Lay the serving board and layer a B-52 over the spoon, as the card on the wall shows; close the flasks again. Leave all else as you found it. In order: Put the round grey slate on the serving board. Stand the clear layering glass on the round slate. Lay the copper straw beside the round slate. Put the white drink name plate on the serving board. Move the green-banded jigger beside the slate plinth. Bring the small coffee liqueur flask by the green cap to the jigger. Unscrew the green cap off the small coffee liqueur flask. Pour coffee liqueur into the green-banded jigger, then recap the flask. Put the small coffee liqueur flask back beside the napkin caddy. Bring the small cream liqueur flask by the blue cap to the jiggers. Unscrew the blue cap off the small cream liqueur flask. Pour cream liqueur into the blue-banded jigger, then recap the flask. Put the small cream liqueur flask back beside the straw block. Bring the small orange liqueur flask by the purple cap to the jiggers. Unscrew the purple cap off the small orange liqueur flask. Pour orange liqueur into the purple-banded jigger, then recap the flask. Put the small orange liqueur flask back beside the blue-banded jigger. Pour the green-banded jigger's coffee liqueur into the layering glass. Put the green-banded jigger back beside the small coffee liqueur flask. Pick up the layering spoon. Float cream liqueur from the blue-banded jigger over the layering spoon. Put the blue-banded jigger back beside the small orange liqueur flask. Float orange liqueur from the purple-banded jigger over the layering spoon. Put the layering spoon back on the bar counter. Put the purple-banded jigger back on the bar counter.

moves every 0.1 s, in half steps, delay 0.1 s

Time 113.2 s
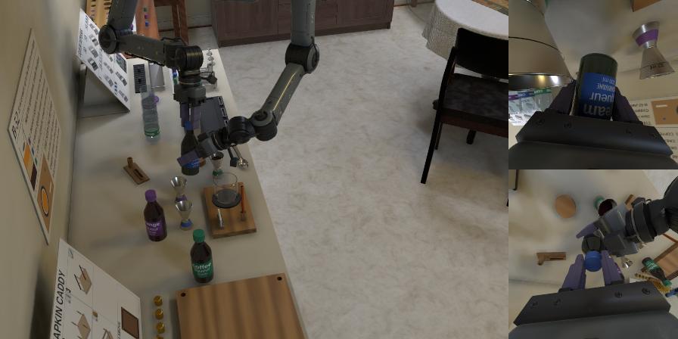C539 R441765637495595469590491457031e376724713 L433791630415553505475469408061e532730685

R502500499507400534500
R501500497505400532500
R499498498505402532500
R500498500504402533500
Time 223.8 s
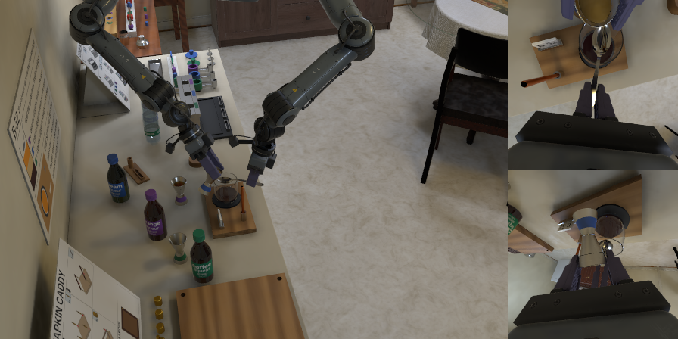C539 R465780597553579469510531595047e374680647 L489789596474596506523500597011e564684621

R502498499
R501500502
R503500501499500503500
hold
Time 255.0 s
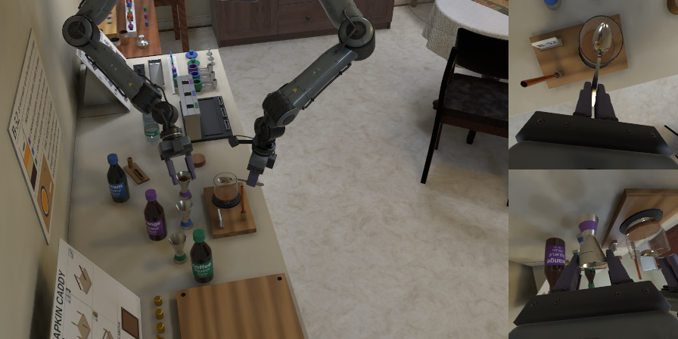C539 R439787597530570435589503545047e359698673 L489789596474596506523500597011e563684621

R520492495503470505500
R520492495503472505500
R520490495501472506500
R521492496501472506500
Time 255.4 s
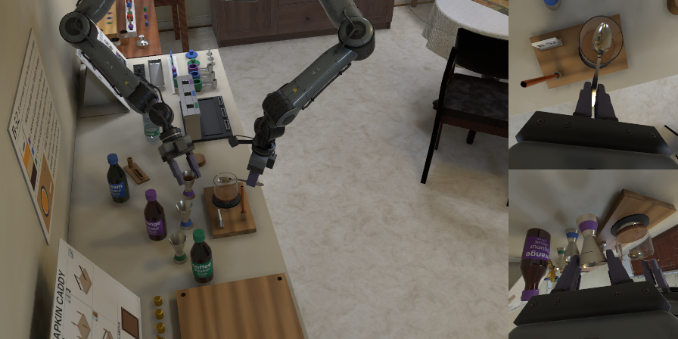C539 R444786596540573445577506564047e360695668 L489789596474596506523500597011e563684621

R517492494501472506500
R516492495501472506500
R517490497501472506500e509476469
R518490496500472507500e513476468
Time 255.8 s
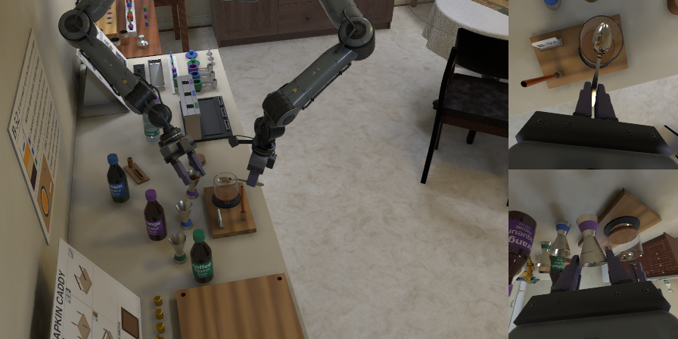C539 R448784595548575455561509579047e362690662 L489789596474596506523500597011e563684621

R517492497499472506500e514480473
R517492497500472504500
R516494495500472507500
R518492496499470506500
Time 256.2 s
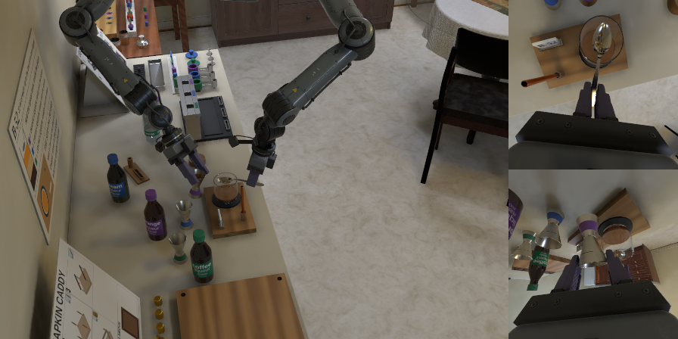C539 R452782594553577466542512590047e365686656 L489789596474596506523500597011e563684621

R517494497499472506500
R517494497499472506500
R518494496497472507500
R517496497497472507500
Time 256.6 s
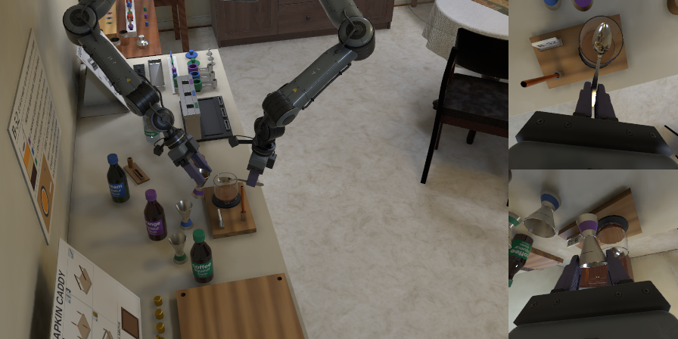C539 R456781594556579477520514597047e371683650 L489789596474596506523500597011e563684621

R517496497499472506500
R517496494498472504500
R517496494496474505500
R514498496496480505500
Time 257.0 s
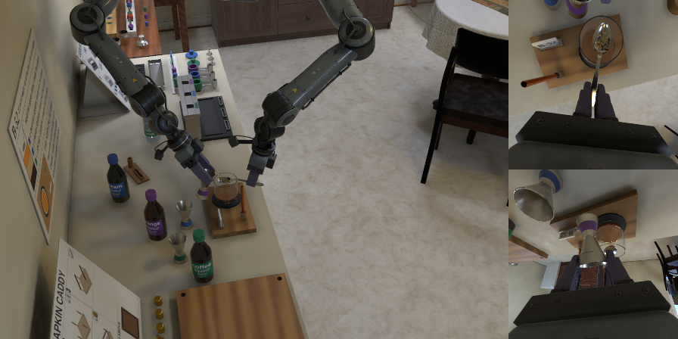C539 R460780592557581487498517599047e377680645 L489789596474596506523500597011e563684621

R510498496498486504500
hold
R502500499500498500500
hold
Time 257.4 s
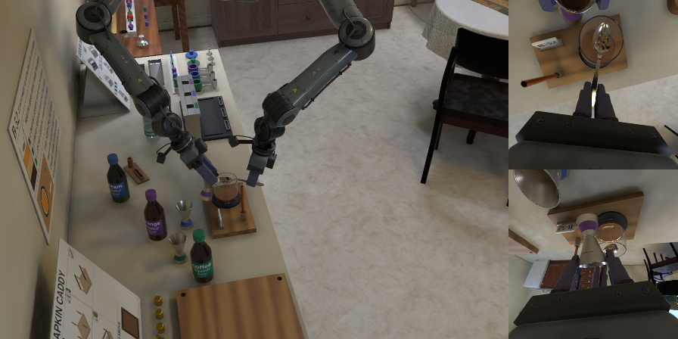C539 R461780592556582491489518598047e380679644 L489789596474596506523500597011e563684621

hold
hold
hold
hold
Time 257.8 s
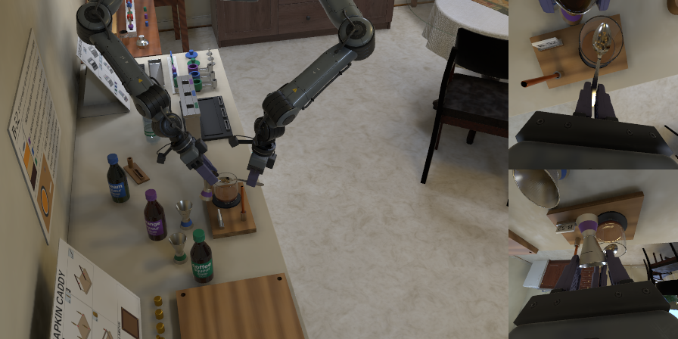C539 R461780592556582491489518598047e380679644 L489789596474596506523500597011e563684621

hold
hold
hold
R501500502
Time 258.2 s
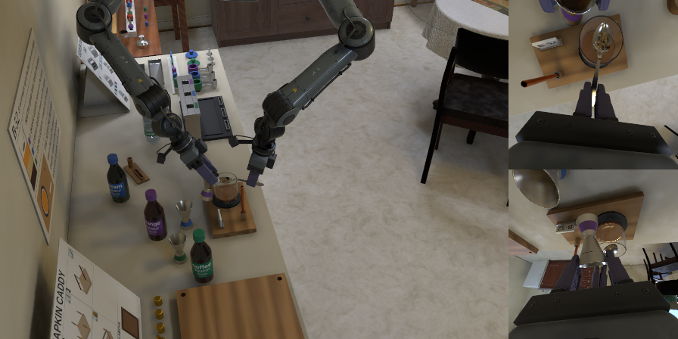C539 R461780592556582491489518598047e380679644 L489789596474596506523500597011e563684621

R503504505496500505500
R505506509490500511500e503492493
R512502512486500516500
R512498512484500517500
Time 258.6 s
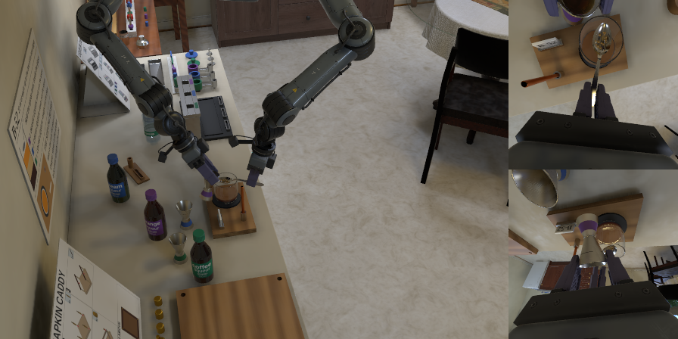C539 R462781593551585487488522597047e381677643 L489789596474596506523500597011e564684621

R511498510486500516500
R511498510490500513500
R510496508492500510500
R507496503494500509500
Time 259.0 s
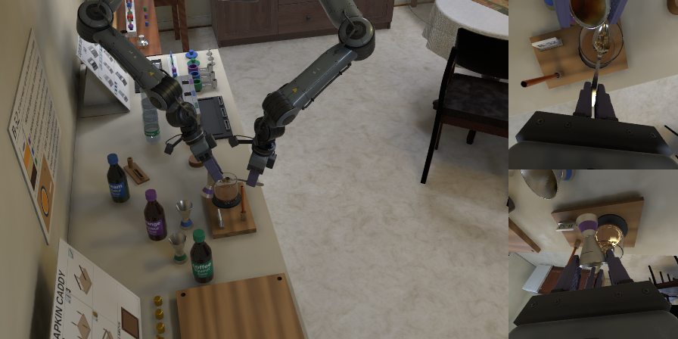C539 R465780596542588479485530594047e382676642 L489789596474596506523500597011e564684621

R503498501496500505500
R501500502
R498502501498500501500
R500500500
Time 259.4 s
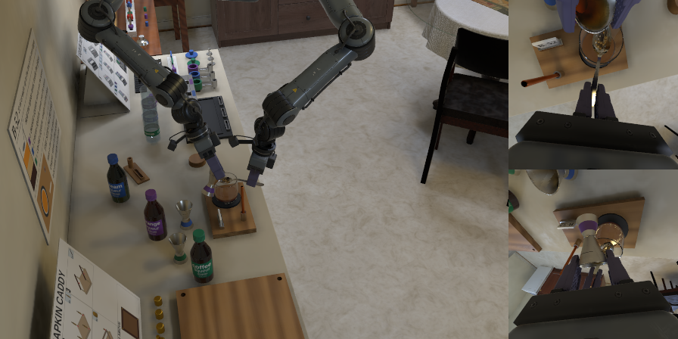C539 R465780596539589476484532593047e383676641 L489789596474596506523500597011e564684621

hold
R500500500499500503500
hold
hold
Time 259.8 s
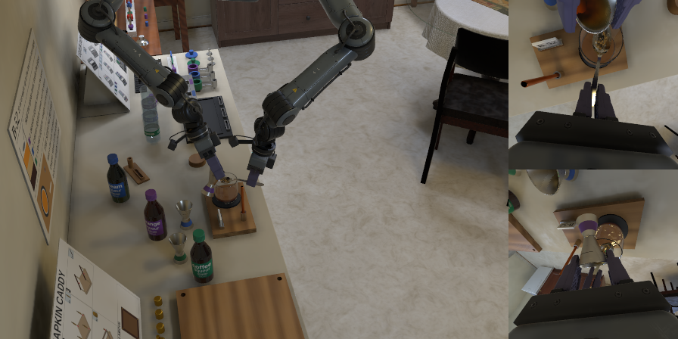C539 R465780596538589475484533593047e383676641 L489789596474596506523500597011e564684621

hold
R500500500498500501500
hold
hold
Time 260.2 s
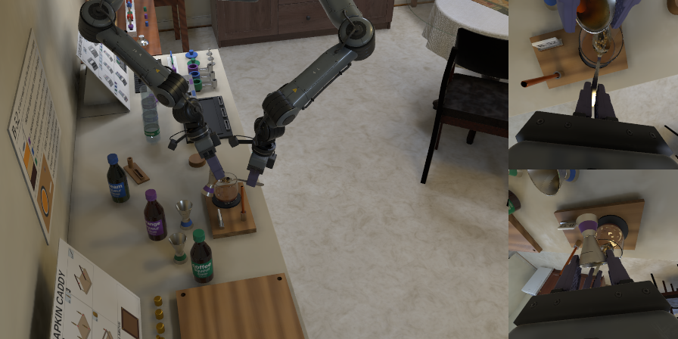C539 R465780596537589475484533593047e383676641 L489789596474596506523500597011e564684621

R500500500498500501500
hold
hold
hold
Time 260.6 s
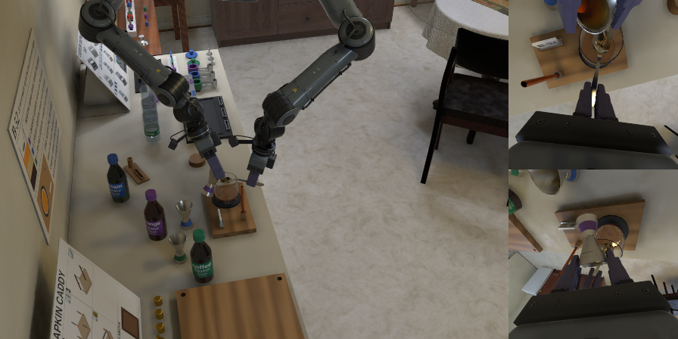C539 R465780596537589474484534593047e383676641 L489789596474596506523500597011e564684621

R500500500499500503500
hold
R500500500
R499502498498500501500
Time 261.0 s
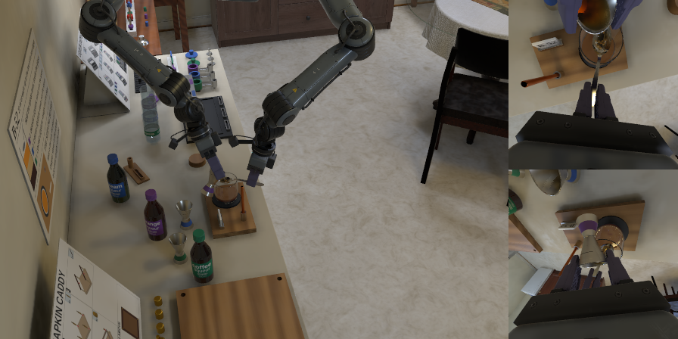C539 R465780596536590474483534593047e384676641 L489789596474596506523500597011e564684621

hold
hold
R500500500498500501500
hold
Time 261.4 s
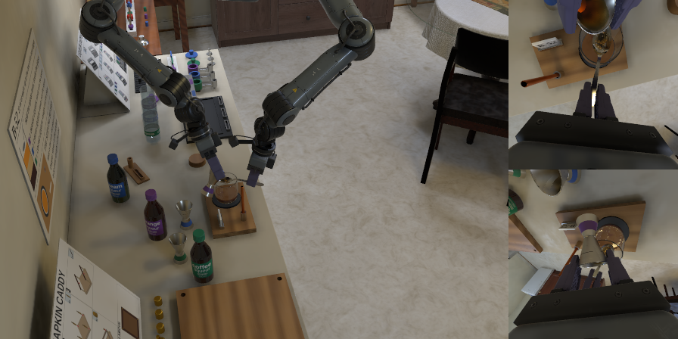C539 R465781596535590473483534592047e384676641 L489789596474596506523500597011e564684621

hold
hold
R498500501499500503500
hold
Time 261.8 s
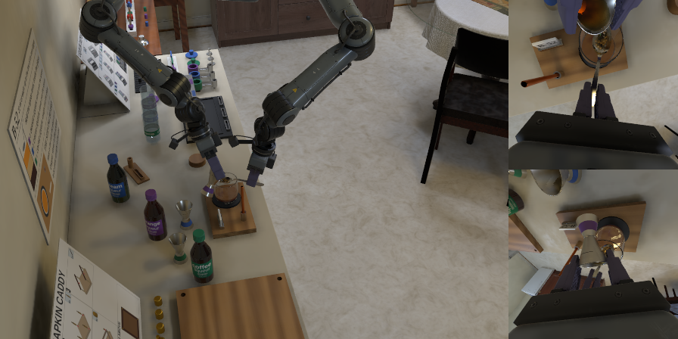C539 R465781596535590473483535592047e384676641 L489789596474596506523500597011e564684621

hold
R500500500498500501500
hold
hold
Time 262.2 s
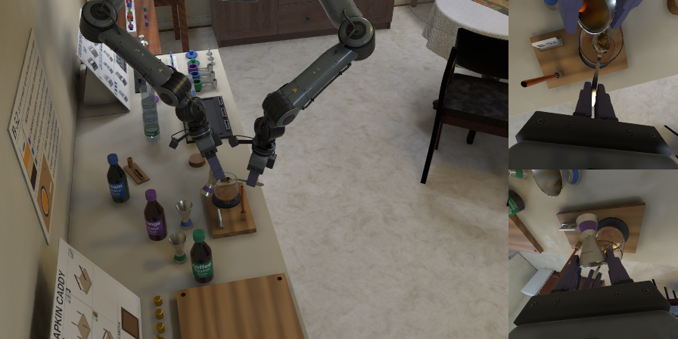C539 R465781596534590472482536592047e384676641 L489789596474596506523500597011e564684621

hold
R500500500498500501500
hold
hold
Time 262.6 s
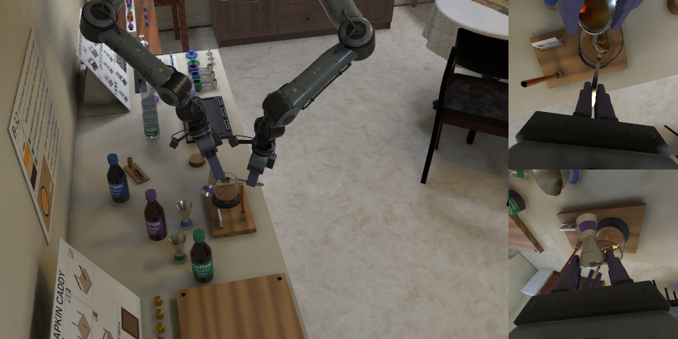C539 R465781596533590471482536592047e384676641 L489789596474596506523500597011e564684621

R500500500498500501500
hold
hold
R500500500499500503500
